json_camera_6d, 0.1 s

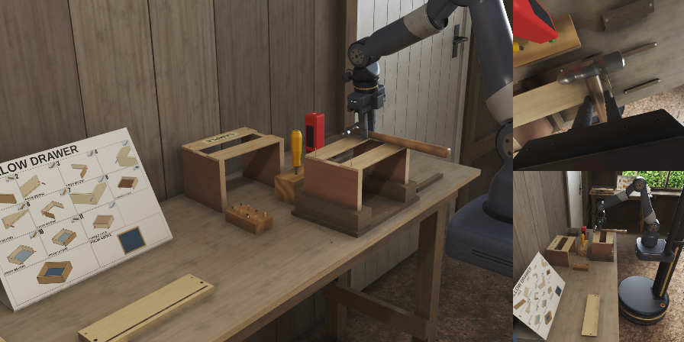R 306 -109 1713, 11 89 44, 69 -39 61, 23. Base. Camera 714, -3 -93 -36
{"arm": {"position": [0.306, -0.109, 1.713], "rotation": [-0.711, -0.240, 0.661, 0.695, -0.388, 0.605], "gripper": 0.023}, "base": [0.000, 0.000, 0.000]}

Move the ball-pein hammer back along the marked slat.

{"arm": {"position": [0.307, -0.107, 1.714], "rotation": [-0.711, -0.239, 0.662, 0.694, -0.390, 0.605], "gripper": 0.037}, "base": [0.000, 0.000, 0.000]}
